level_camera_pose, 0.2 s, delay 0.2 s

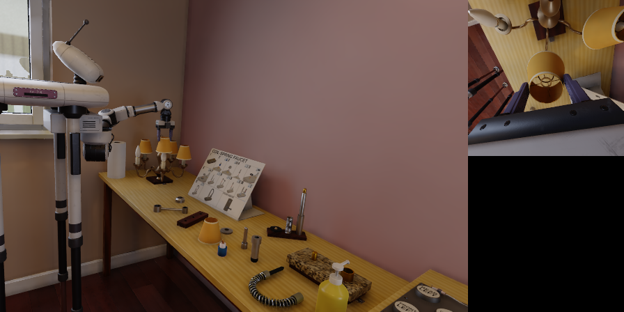R -420 309 1964, 0 100 2, 80 -1 60, 68. Base. Camera 637, 2 19 98, 100 -9 0
R395577741500600502580499560068 B500500500

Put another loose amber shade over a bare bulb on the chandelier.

R395589741500600501580499560065
